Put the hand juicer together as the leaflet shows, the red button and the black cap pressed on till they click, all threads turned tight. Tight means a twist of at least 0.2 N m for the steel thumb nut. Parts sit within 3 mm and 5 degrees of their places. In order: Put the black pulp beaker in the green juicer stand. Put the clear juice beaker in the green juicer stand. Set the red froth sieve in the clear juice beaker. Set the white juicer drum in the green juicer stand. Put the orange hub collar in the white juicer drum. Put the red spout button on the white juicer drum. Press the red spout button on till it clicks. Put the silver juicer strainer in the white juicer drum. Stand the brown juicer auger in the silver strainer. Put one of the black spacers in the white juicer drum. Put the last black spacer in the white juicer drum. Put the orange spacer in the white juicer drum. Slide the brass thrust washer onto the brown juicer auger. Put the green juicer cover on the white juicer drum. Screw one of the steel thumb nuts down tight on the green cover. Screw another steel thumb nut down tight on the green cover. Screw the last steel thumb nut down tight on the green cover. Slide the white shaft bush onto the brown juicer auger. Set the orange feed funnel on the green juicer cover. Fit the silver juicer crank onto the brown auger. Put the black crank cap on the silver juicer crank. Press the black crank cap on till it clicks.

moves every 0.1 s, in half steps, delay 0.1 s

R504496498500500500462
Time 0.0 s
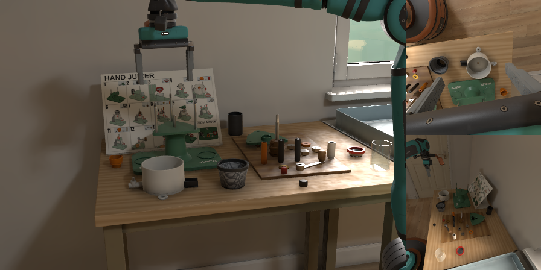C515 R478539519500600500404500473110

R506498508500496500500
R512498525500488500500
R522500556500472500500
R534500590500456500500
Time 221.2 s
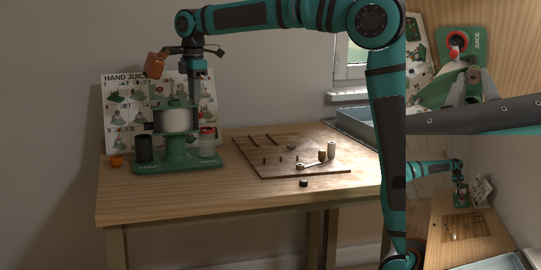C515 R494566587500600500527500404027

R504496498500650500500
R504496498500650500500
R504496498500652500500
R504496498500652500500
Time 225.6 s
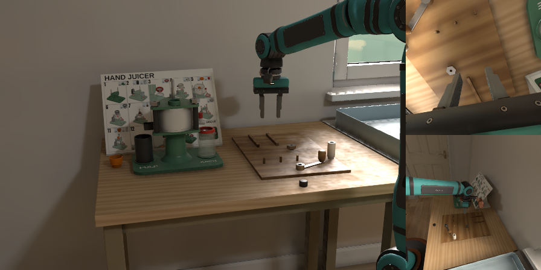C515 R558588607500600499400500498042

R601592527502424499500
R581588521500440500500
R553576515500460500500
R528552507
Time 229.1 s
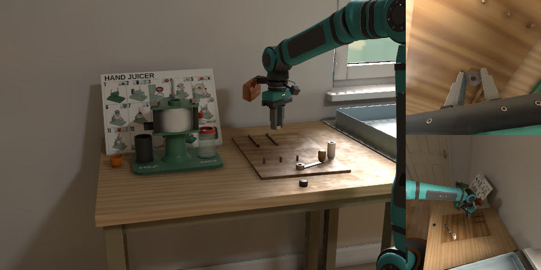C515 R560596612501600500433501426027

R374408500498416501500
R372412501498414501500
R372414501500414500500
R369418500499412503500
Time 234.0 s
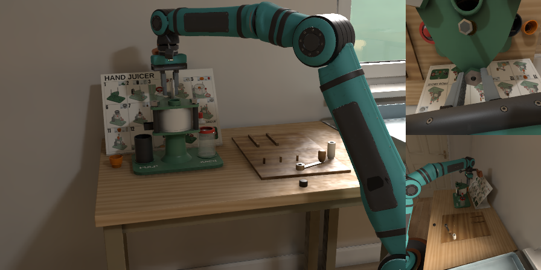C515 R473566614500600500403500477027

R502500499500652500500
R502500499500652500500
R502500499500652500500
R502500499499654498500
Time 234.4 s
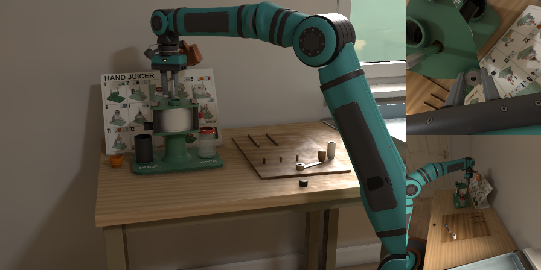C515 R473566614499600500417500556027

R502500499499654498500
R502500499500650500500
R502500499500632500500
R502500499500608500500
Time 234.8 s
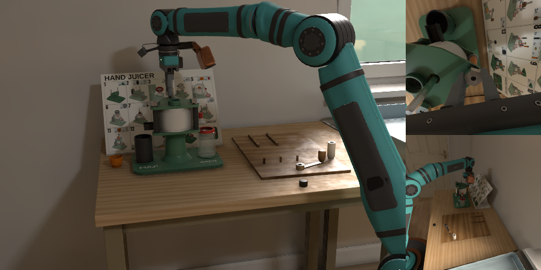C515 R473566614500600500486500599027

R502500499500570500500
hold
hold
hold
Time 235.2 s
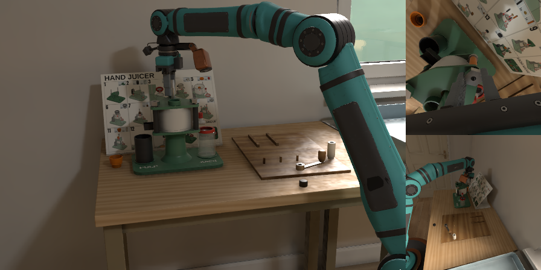C515 R473566614500600500533500595027

hold
hold
R504500498500502500513
hold
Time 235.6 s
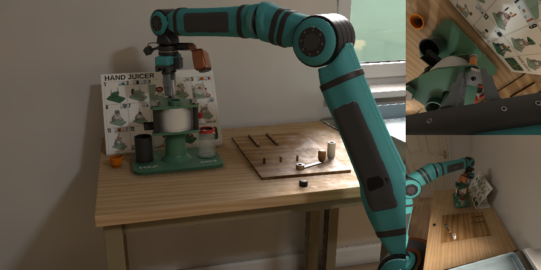C515 R473566614500600500534500594027

hold
R504494498500500500500
R502494499500474500500
R502496499500430500500
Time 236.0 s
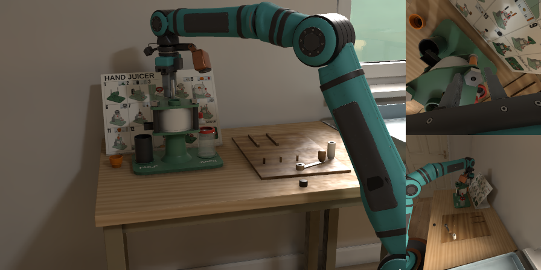C515 R473567614500600500535500594040

R502498499500388500500
R502498499500364500500
R501496497500354500500
R501496497500350500500
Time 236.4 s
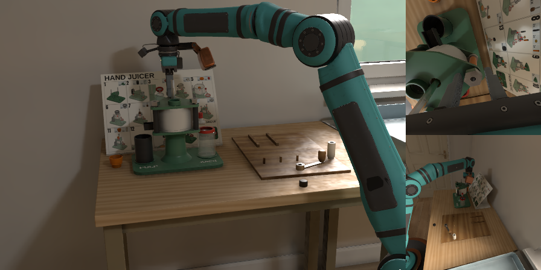C515 R473567614500600500478500597040

R503496496500348500500
R504498498500348500500
R504498498500348500500
R504496498501348502500
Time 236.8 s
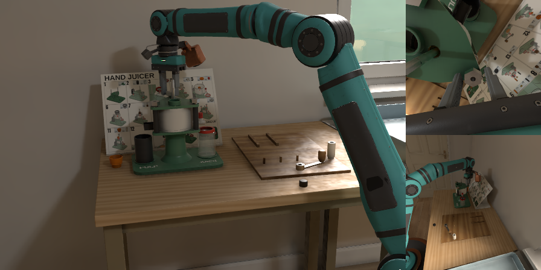C515 R473567614500600500413501549040

R502496499501348502500
R504496498501350502500
R502496499500350500500
R502496499500350500500
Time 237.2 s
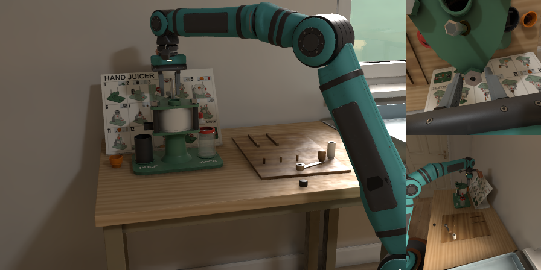C515 R473567614500600500409500459040

R502496499500348500500
R504498498501348502500
R504498498499348503500
R504496498498350501500
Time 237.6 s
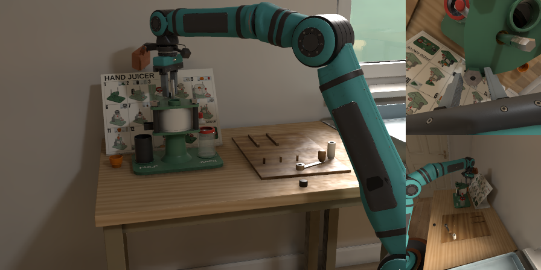C515 R473567614500600500460500408040

R502496499500350500500
R502496499500350500500
R502496499500348500500
R504496498500348500500
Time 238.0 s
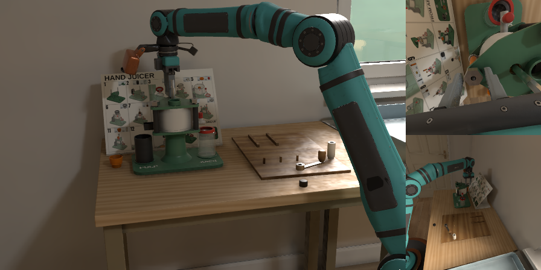C515 R473567614500600500541500409040

R502496499500348500500
R502498499500350500500
R502498499500360500500
R502498499499380498500
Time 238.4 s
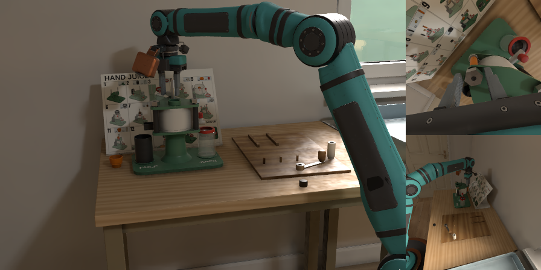C515 R473567614500600501595500469040

R504496498499412498500
R504496498499448498500
hold
hold
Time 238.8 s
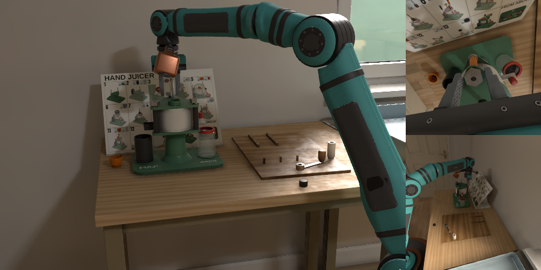C515 R473567614500600500599500517040

R501496497500500500479
hold
hold
hold
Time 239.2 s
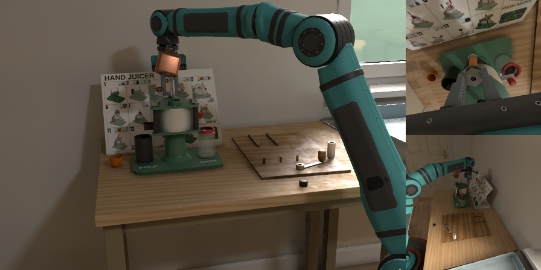C515 R473567614500600500599500517027

R502496499500524500500
R502496499501568502491
R502496499501612502500
R502496499501638502500
R502496499501648502500
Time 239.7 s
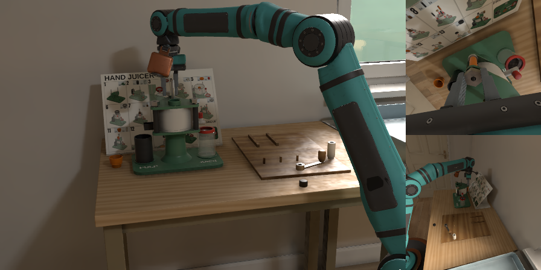C515 R473567614500600500599500489027

R501496497501650502500
R501496497501650502500
R501496497500650500500
R501496497500650500500
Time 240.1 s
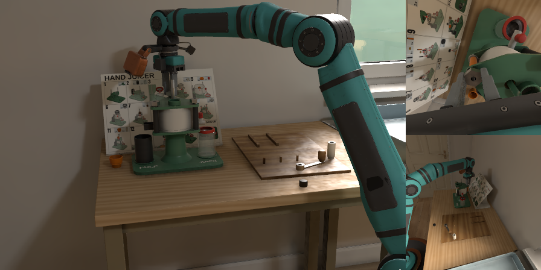C515 R473567614500600500560500420027

R502496499500652500500
R502496499500652500500
R502496499502652499500
R502496499502652499500
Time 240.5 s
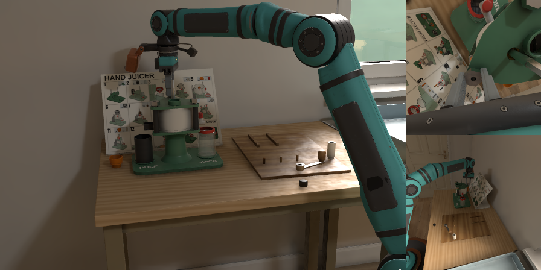C515 R473567614500600499481500402027

R502496499500652500500
R502496499500650500500
R502496499500650500500
R502496499500650500500
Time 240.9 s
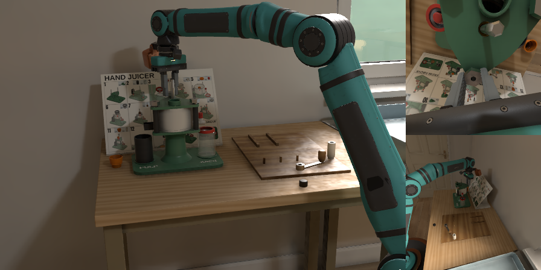C515 R473567614500600500414500448027

R502496499500652500500
R502496499500652500500
R502496499500652500500
R502496499500652500500
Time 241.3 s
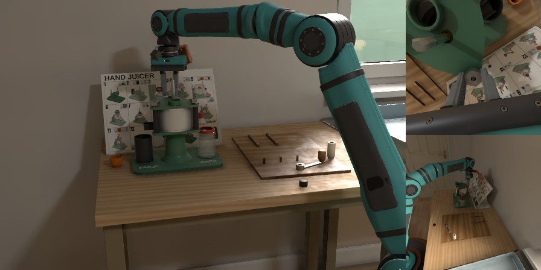C515 R473567614500600500408500538027

R502496499500652500500
R502496499500650500500
R502496499500650500500
R502496499500640500500
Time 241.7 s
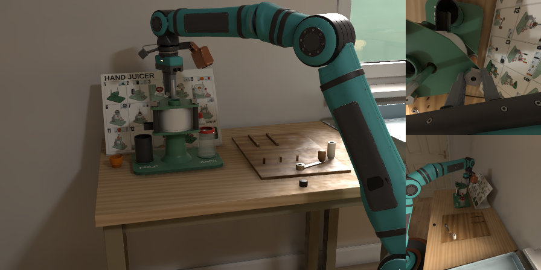C515 R473567614500600500457500590027

R502494499500620500500
R502494499500588500500
R502494499500552500500
hold
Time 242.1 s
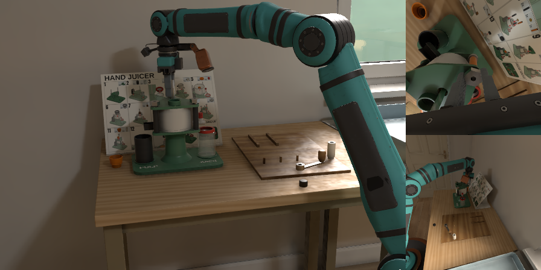C515 R473567614500600500525500597027

hold
hold
hold
R502494499500500500513
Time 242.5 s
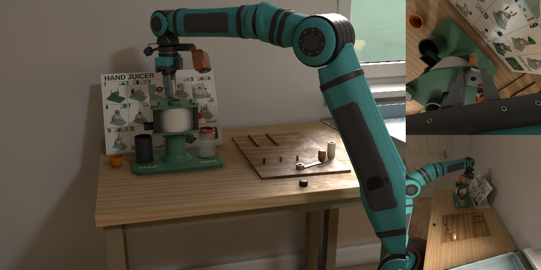C515 R473567614500600500535500594027

hold
hold
hold
R504498498500492500500
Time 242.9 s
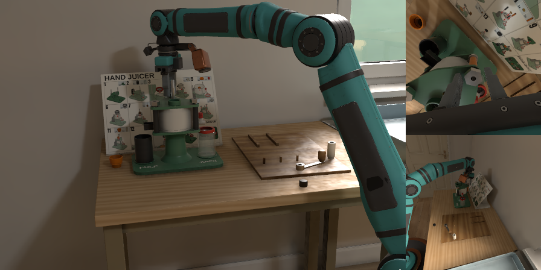C515 R473566614500600500535500594040

R504498498500452500500
R504498498500408500500
R502496499500372500500
R501496497500356500500
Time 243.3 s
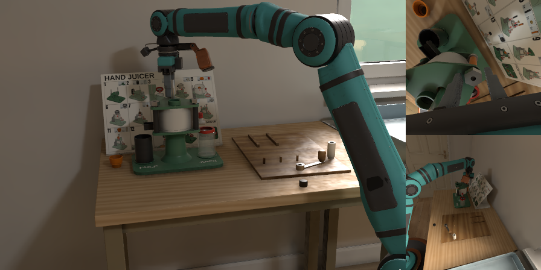C515 R473567614500600500507500600040

R501496497500352500500
R503498496500350500500
R504498498500348500500
R504498498500348500500
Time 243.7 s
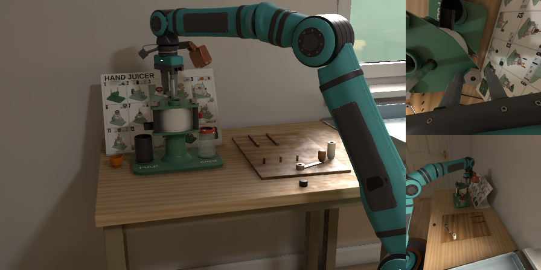C515 R473567614500600500432500574040

R502496499501348502500
R502496499501350502500
R502496499501350502500
R504496498500350500500
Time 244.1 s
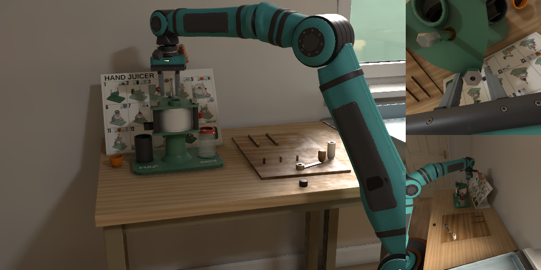C515 R473567614500600500400500499040

R504496498500348500500
R504496498500348500500
R502496499500348500500
R502496499498350501500
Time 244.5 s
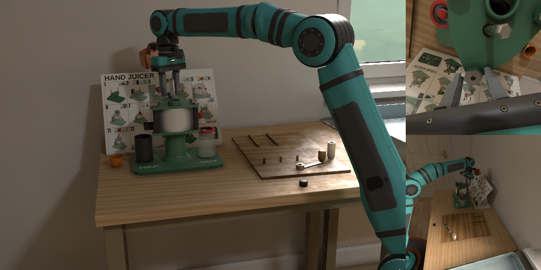C515 R473567614501600500442501419040

R502498499498350501500
R504498498498348501500
R504498498500348500500
R504496498500348500500
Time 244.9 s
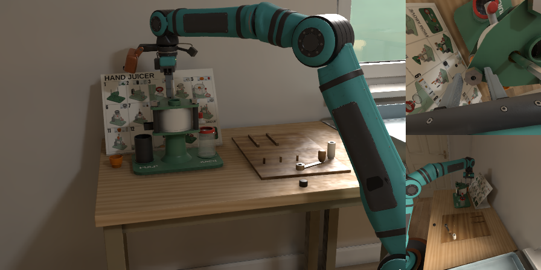C515 R473567614501600500511500401040

R502496499500350500500
R502496499498350501500
R502496499498350501500
R502496499498352501500
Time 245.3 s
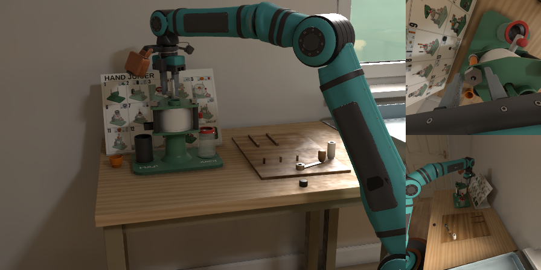C515 R473567614500600500581500441040

R502496499500370500500
R502496499500394500500
R502496499500430500500
R504494498
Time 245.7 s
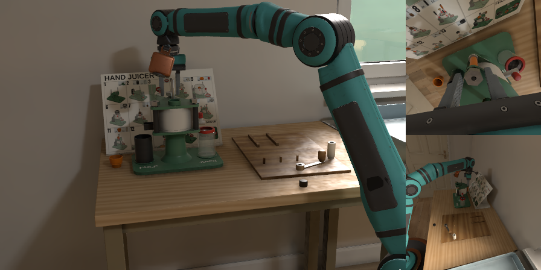C515 R473567614500600500600500507040

hold
hold
hold
R501496497500500500479
